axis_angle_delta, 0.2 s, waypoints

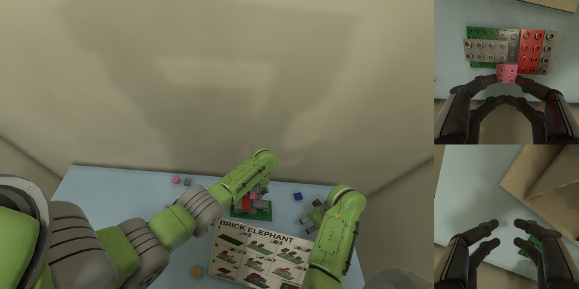R 357 -314 129, 0 0 -100, -56 83 0, 24, tips 18 -20 146, 18 20 146, -18 20 146, -18 -19 146. L 478 -89 87, -1 -1 -100, -9 100 -1, 25, tips 18 19 146, 18 -22 146, -18 -6 141, -18 5 140. Base. Camera 104 11 930, 57 10 -81, 17 -99 0

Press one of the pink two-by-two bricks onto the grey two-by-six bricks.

right position: 0.0 0.0 0.0; rotation: -0.42 -0.65 -0.64 0.3; gripper: 2.4; thumb: 0.0 0.0 0.0; index: 0.0 0.0 0.0; middle: 0.0 0.0 0.0; ring: 0.0 0.1 0.0
left position: -0.2 0.0 -0.3; rotation: 0.10 -0.99 -0.01 4.2; gripper: 1.1; thumb: 0.0 -2.5 -1.1; index: 0.1 3.8 -2.0; middle: 0.0 1.9 -1.1; ring: 0.0 -1.8 -1.0
base: 0.0 0.0 0.0
